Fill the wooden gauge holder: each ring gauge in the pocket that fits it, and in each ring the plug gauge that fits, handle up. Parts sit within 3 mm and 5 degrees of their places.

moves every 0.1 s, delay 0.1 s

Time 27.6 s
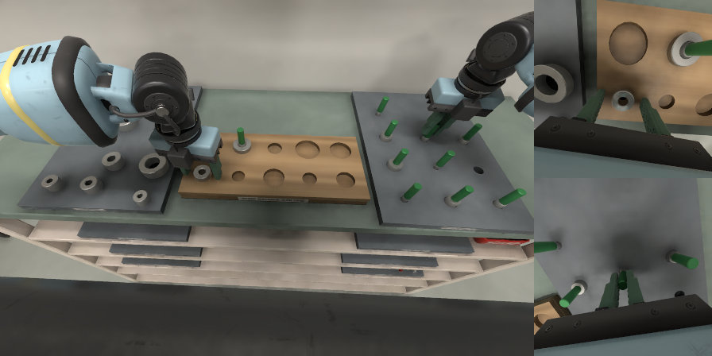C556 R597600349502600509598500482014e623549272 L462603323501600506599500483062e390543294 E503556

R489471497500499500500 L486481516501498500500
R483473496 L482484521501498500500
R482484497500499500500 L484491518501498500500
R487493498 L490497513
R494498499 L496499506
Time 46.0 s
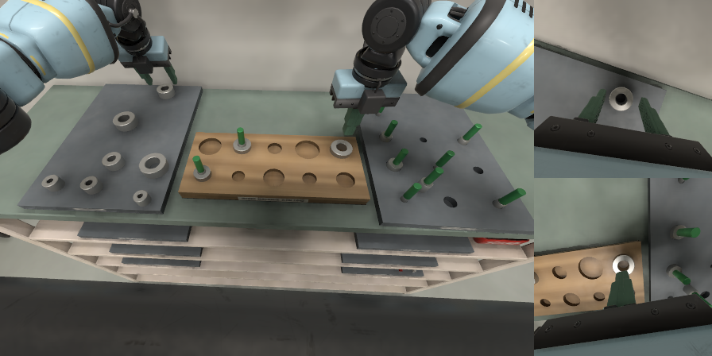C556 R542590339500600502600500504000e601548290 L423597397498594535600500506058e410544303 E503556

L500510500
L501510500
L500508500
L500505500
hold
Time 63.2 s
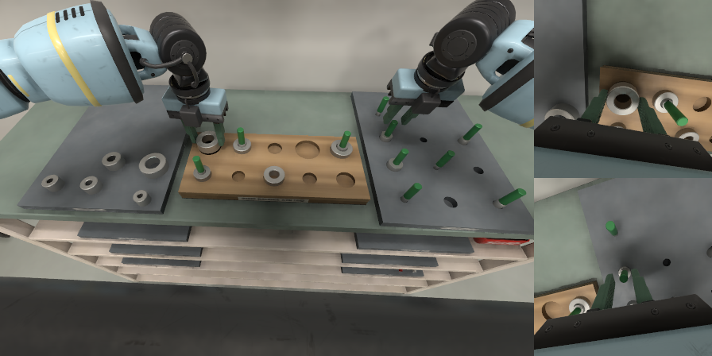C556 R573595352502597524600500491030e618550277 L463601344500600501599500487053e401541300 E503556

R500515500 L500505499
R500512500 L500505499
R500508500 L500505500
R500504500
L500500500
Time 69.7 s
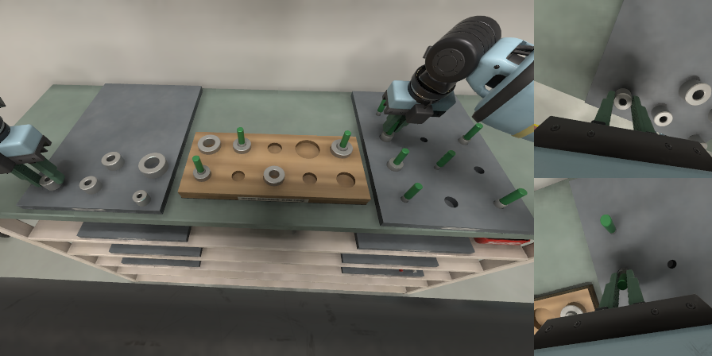C556 R573599352502597525600500491015e618552276 L384601317500600500598500520029e354542246 E503556

R486469499500499500500 L520469506500502500500
R483475499500498500500e493486508 L521475506500503500500
R484487499500498500500 L517485505e504493512
R491495499 L509494503
L503498501
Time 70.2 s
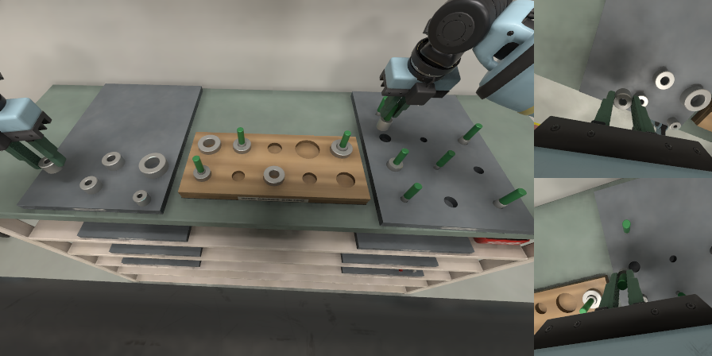C556 R566588351502597525600500494015e615547280 L392590319500600500599500516029e356539252 E503556

hold
hold
R493499499500499500500 L502498501
R483498499500498500500 L506497502500501500500
R468496498500496500500 L511494504500502500500
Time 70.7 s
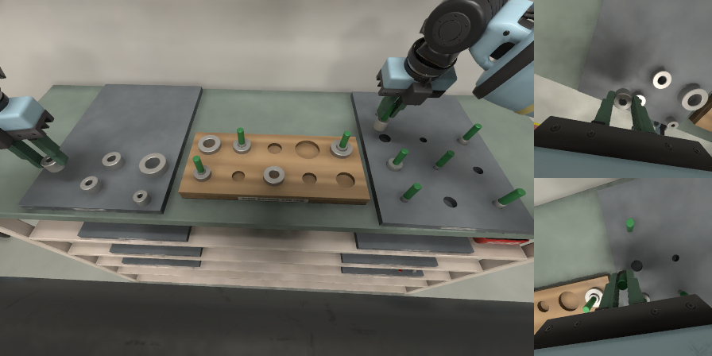C556 R564588351501597525600500495015e615546280 L393589320500600500599500516029e356539252 E503556

R457494497500495500500 L516491505500502500500
R449493496500493500500 L519489506501502500500
R446493495501491500500 L522489506501503500500
R445493495501490501500 L521490506500504500500
R446493496500489501500e467494517 L518491505500503500500
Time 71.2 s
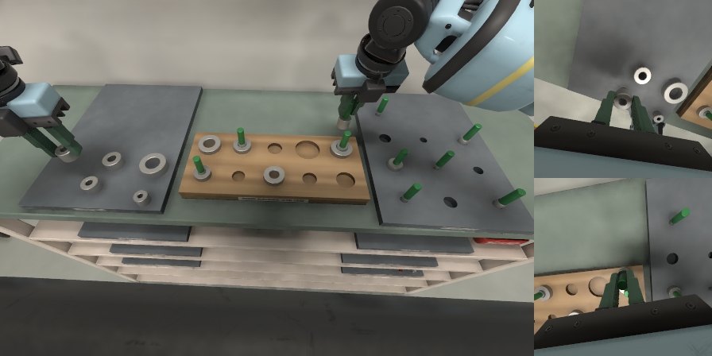C556 R539585349498597525600500507015e602546289 L403584323500600501599500512029e359537259 E503556

R445493496500488500500e465492516 L515492505500502500500
R445493495501488500500 L513493504500502500500
R445493495500488500500 L510494503e503494506
R445492495500488500500 L508495502
R445493495501489500500 L505497501
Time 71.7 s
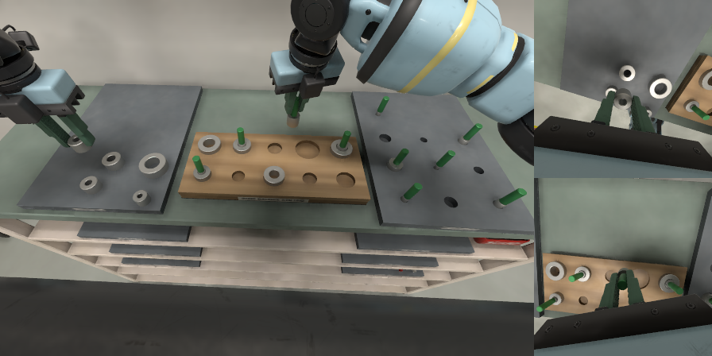C556 R510581347493597524596500529015e583543297 L410580325500600501600500508029e362535265 E503556

R445493495501489501500 L503499501500501500500
R445493495500489501500e454492504
R446493495500490500500e453490501
R447497496501491500500e452493498 L500499500
R448503496501492501500e454498495
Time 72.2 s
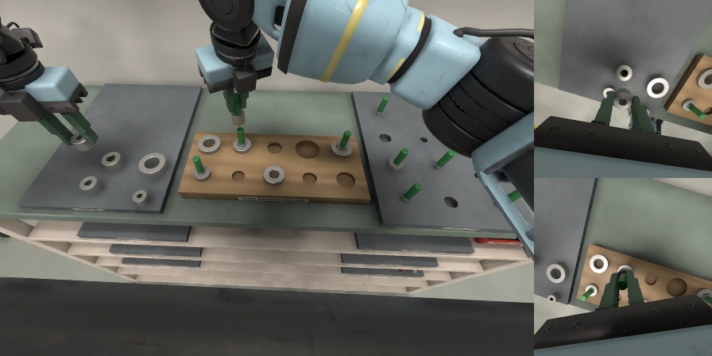C556 R480577345488597522588500547015e558539300 L411580325500600501600500507029e363534266 E503556

R459512497501495501500
R473521497501497500500
R486524499
R495521500
R500516500
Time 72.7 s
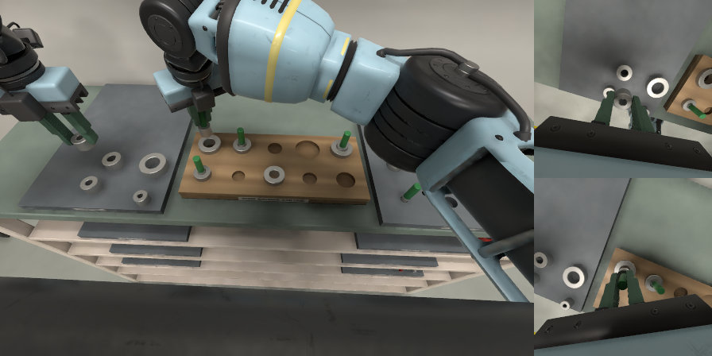C556 R464586344486596523584500554015e541542298 L411580325500600501600500507029e363534266 E503556

R501509500
hold
R500501500
hold
hold
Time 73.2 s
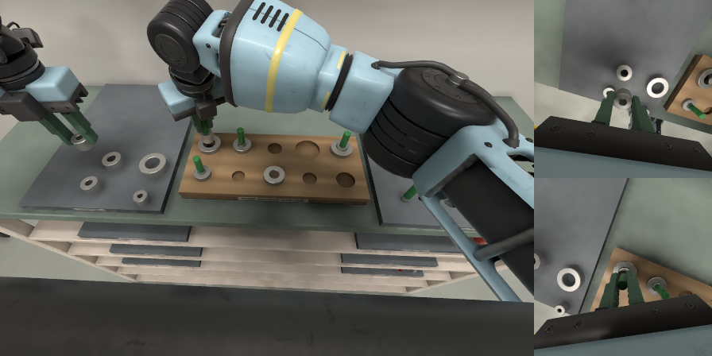C556 R464590344486596523585500553015e541545298 L411580325500600501600500507029e363534266 E503556

hold
R500499500499500500500
R500499500498500499500
R499501500
R499503500
R500506500
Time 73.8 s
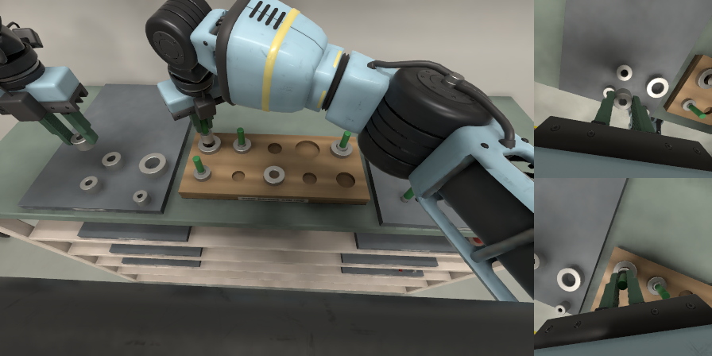C556 R464591344487597521585500553015e540545298 L411580325500600501600500507029e363534266 E503556

R501507500
R501510500
R500512500
R500513500
R500512500
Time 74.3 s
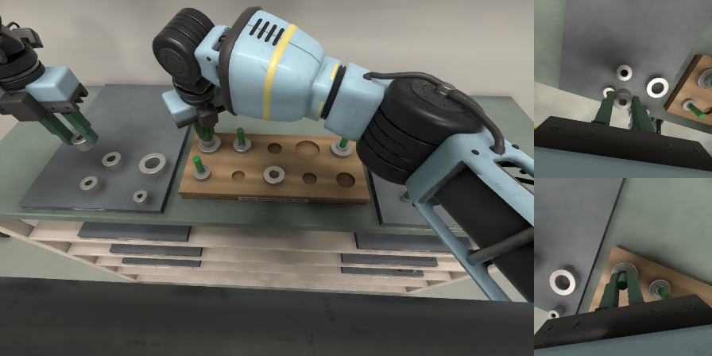C556 R464596344487597521584500553015e540548298 L411580325500600501600500507029e363534266 E503556

R500507500
hold
hold
R500501500500500500516 L500500500
hold
hold
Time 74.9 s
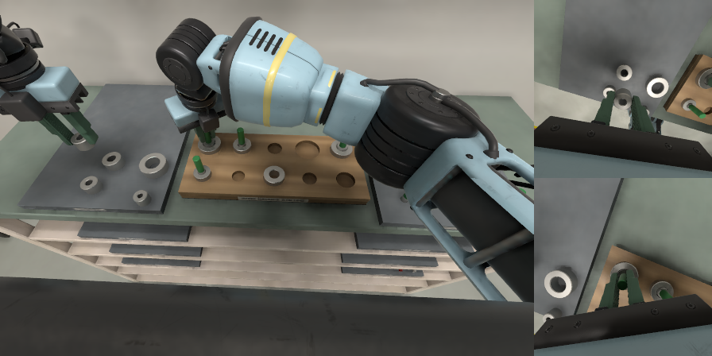C556 R464598344487597521585500553020e540550298 L411580325500600501600500507029e363534266 E503556

hold
R500496500 L503498500
R500489500 L507496499
R503476500e503485502 L517496499500501500500
R507462501e505476503 L530499499500502500500
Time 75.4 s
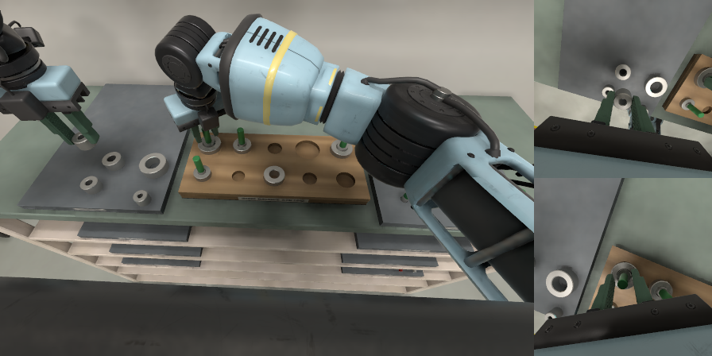C556 R464596344487597521585500553031e540549298 L413579325500600501600500507029e364534267 E503556

R516456504499502500500 L541502499500503500500
R528459507498503500500 L546504498500504500500
R539467511498505500500 L548505498500505500500
R548477514498506499500 L549505498500506499500
R552487514497507499500 L549506498500506499500e529496528
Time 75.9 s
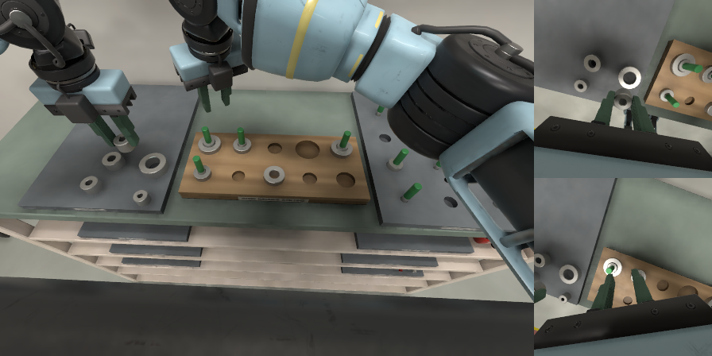C556 R475576347488597520587501550031e549538300 L434580324500600501600500501029e373533279 E503556

R553495514496509499500e536496502 L549506498500507500500e531496526
R553500514496510499500 L549505498500507500500e532498526
R554503515496510499500 L549505498500507499500e535500525
R555507515495510499500 L548505498500507500500e536499523
R554506515495511499500 L548505498500507500500e538498521
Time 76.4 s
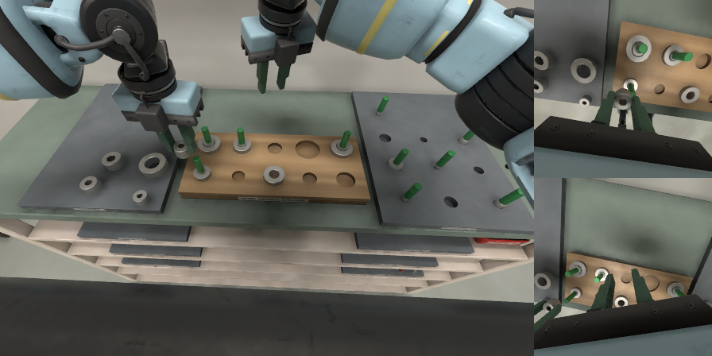C556 R504573354492598516594502535031e568537300 L460584323500600501599500488029e390532293 E503556

R554507514496511498500 L549505497500507499500
R553506514496511498500 L549505498501507499500
R553507514496510499500 L548506498500506500500
R554506515496510499500 L549505498500506500500
R554506515496510499500 L549505498500506500500
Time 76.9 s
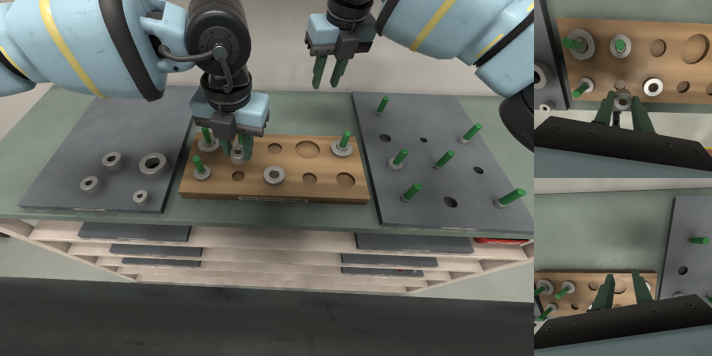C556 R533577362497600508599502515031e581539298 L487587323500600501597500476029e413532303 E503556

R553506514496510499500 L548505498500506499500
R553507514497509499500 L547506498500505499500
R553507514497508498500e503495499 L545506498501504500500
R549509513498506498500e500495500 L539510498501503500500
R540512511499504499500 L529514499
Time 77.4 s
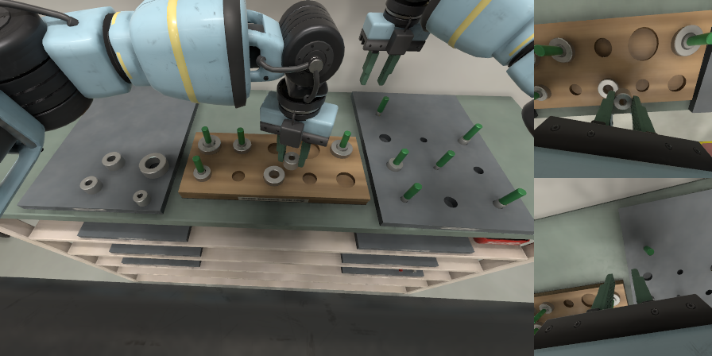C556 R562580370499600501600501498031e586539297 L512590321500600501594500467029e437535306 E503556

R527516508499503500500 L517517499500501499500
R513519504 L508517500
R504518502 L502514500
R501513501 L500509499
R500506500 L500505500
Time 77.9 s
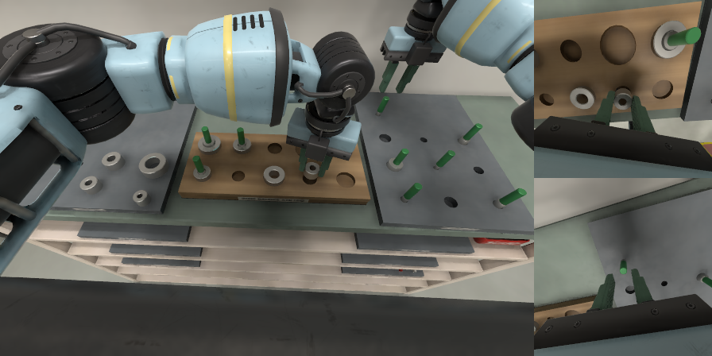C556 R575589373499600500600501493031e584541297 L521598321501600501594500465029e446539306 E503556

hold
L500500500
hold
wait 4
R500504500 L500501499
R500509500 L499502499
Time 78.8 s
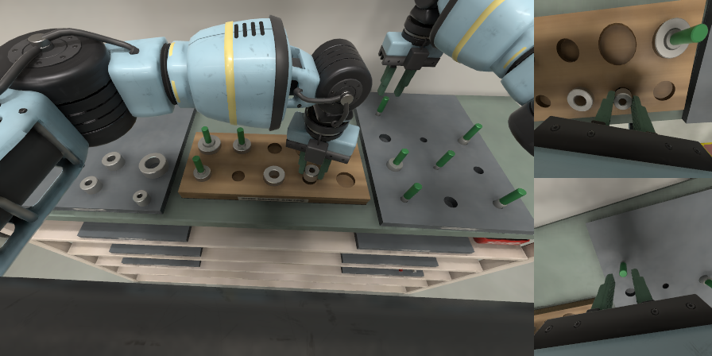C556 R575590373500600500600500493031e584542297 L521599321501600501594500465029e446540306 E503556

R500513500 L499504499
R500515500 L500505500
R500516500 L501506500e502499500
R500516500 L501506500
R500511500 L500505500
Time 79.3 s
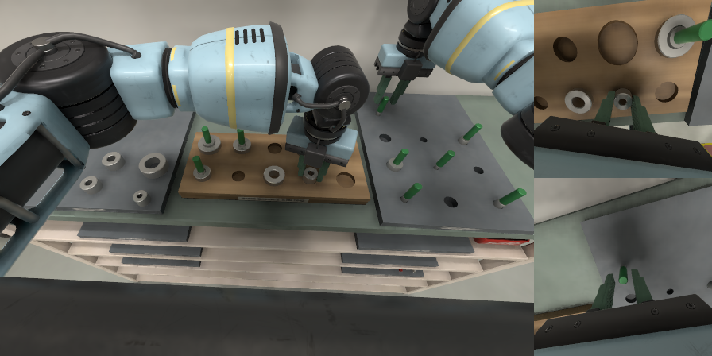C556 R574597373500600500600500493031e585545297 L521602321500600501594500465029e446540306 E503556

R500507500 L500504500
L500503500
hold
R500500500
hold
R500500500500500500470 L500500500500500500515
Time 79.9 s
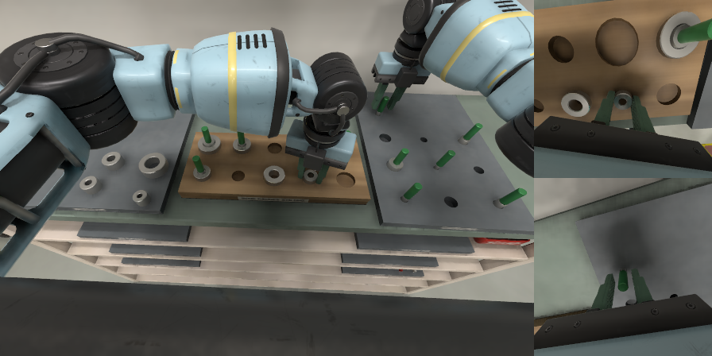C556 R574601373500600500600500493031e585547297 L521603321500600501594500465029e446541306 E503556

L500500500500500500511
hold
hold
R500499500 L500499500
R500492500 L499493500
R499483499 L496486499
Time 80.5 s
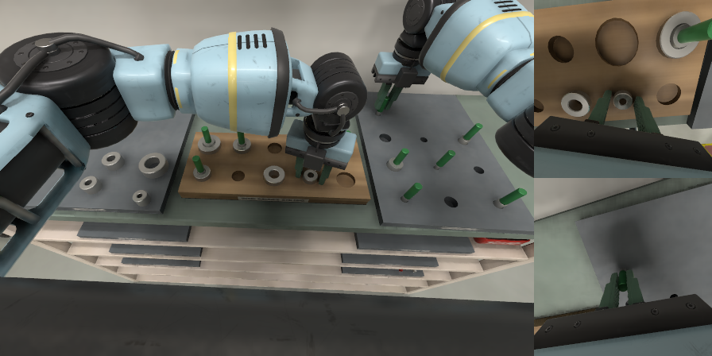C556 R574601373500600500600500493014e585547297 L521603321500600501594500465040e446541306 E503556

R496471496 L485481497500499500500
R493465493e510482496 L474482496500498500500
R491470491500499500500 L473488497500498500500
R491482491 L479494498
R495493494 L489499498
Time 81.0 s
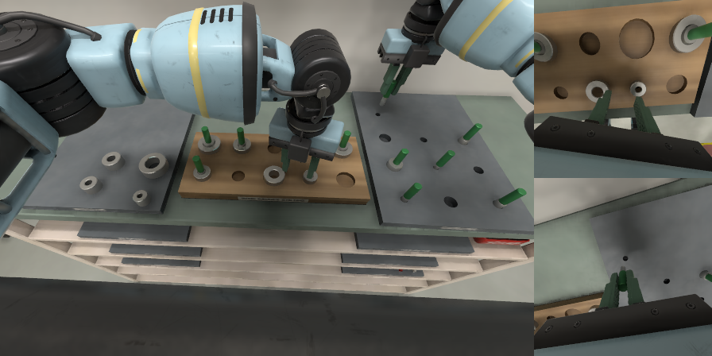C556 R572587371500600500600500494014e589541296 L512596320501600501594500467040e437536307 E503556

hold
R500500500
hold
hold
hold
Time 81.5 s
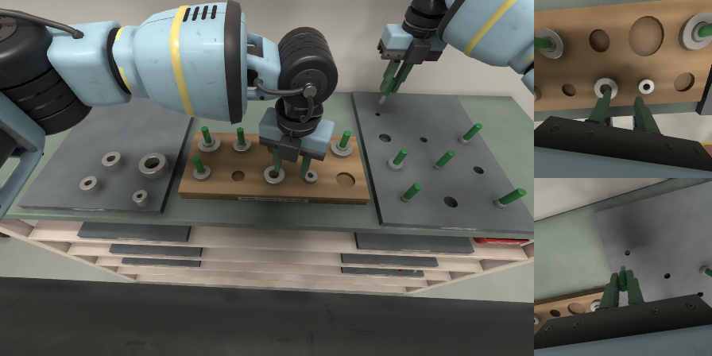C556 R571585369500600500600500494014e590540295 L509595319500600501594500467040e434536307 E503556

R496499495 L494500499500499500500
R490497489500499500500 L485499498
R481494481500498500500 L472498496500497500500
R473492473500497500500 L460497495500496500500
R467491466500496500500 L452497493500495500500
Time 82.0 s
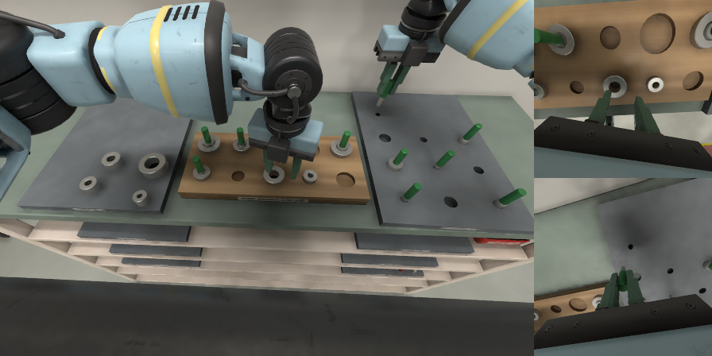C556 R566584365500600500600500495014e594541293 L503595318500600501595500469040e427536306 E503556

R465491463500496500500 L449496493499494500500
R464491463500496500500 L448496493499493500500
R464491463499495500500e503496498 L449497493499493501500e452495482
R464490463499495501500e502487499 L449497492500493501500
R464490463500495501500e498487501 L448496492500493501500
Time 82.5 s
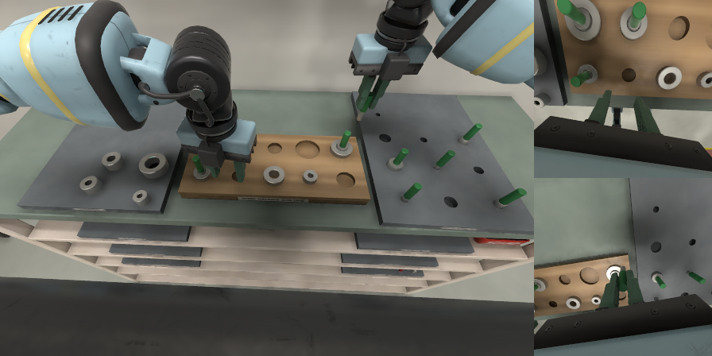C556 R548579346500600501600499503014e600542291 L476593314501600501598500480040e401535299 E503556

R463491463500495500500e495491502 L448496492499493500500
R463494463500495500500e491487504 L449496493499493500500
R465502464499496500500e491489504 L450497493499493501500
R468510467499497501500e489498505 L453498493500494501500
R477519477499497501500 L460500494500496501500
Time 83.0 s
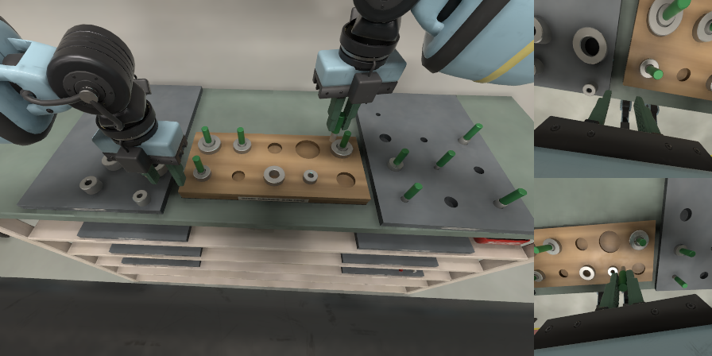C556 R529576326500600502599499512014e597535292 L449591310500600500600500493040e377534283 E503556

R486525487 L468504496500498500500
R494525494500500500500 L480510497499499500500
R498520498 L490513499
R500514500500500500500 L497512500
R501508501 L500509500
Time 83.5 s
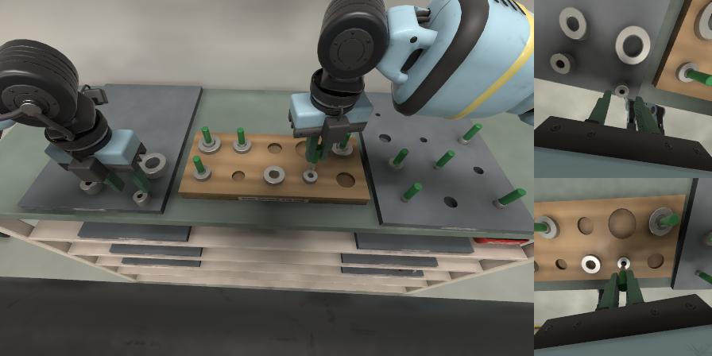C556 R522588319500600502599500514014e594541293 L434595308501600500600499497040e367537272 E503556

R500504500
R500501500 L500501500
hold
hold
R500500500
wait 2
R500500500499500499500 L500502500
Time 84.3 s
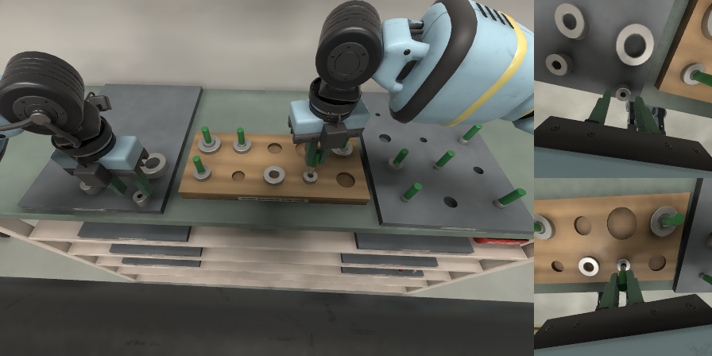C556 R522590319500600501599500514014e595542293 L434597308500600500600500497040e366538272 E503556

R500500501498500499500 L501505499
R500501501 L501508499
R500503500 L500509500
R500506499 L500510500
R500508500 L500509500
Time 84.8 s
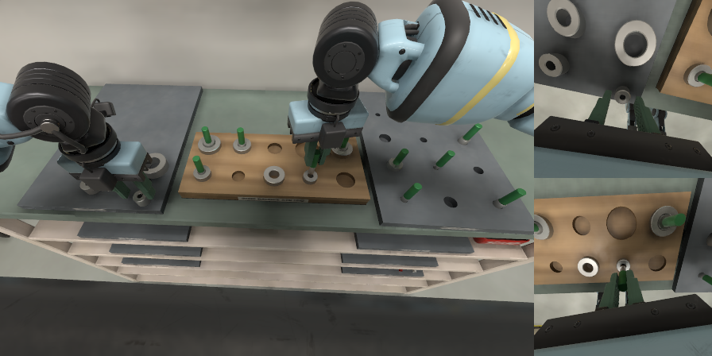C556 R522591319501600500599499514014e594543294 L434600308500600500600500497040e367540272 E503556

R500511500 L500507500
R500513500 L500505500
R500513500
R500511500
R500506500
